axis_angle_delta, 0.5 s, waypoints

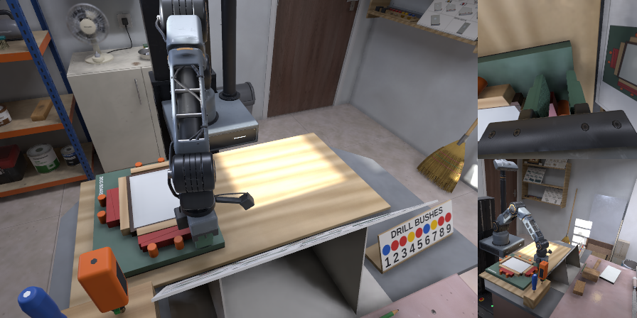R 560 -110 901, -1 0 -100, 100 0 -1, 27. Base. Camera 932 -168 1420, -72 28 -63, 35 94 1

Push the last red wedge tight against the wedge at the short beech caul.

position: 0.0 -0.5 0.0; rotation: -0.95 -0.27 0.16 0.1
base: 0.0 0.0 0.0
